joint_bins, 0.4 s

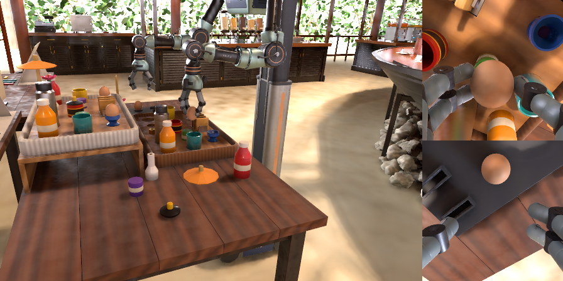R joints 21 5 70 5 -91 28, 531 -279 891, 0 -1 -100, 87 -50 0, 68, tips 0 -43 145, 12 42 147, -12 42 147. L joints -3 10 103 11 -99 -58, 403 288 908, 0 -1 -100, -50 86 -1, 35, tips 0 27 146, 12 -26 147, -12 -25 146. Torso joints 890. Base. Camera 720 1434 1259, -31 -88 -37, -95 32 3

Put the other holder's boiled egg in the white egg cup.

129 128 127 128 128 128 138 128 128 128 128 128 128 128 128 128 128 128 127 128 128 128 40 128 128 128 128 128 128 128 128 128 128 129 136 137
